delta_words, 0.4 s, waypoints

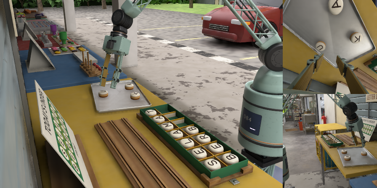R -176 444 1311, -22 90 -36, 82 -2 -57, 61. Camera 532, 0 36 93, 100 1 0

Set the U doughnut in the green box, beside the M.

R left 38 down 21 away 41 tipaway 1 cw 2 tipleft 1
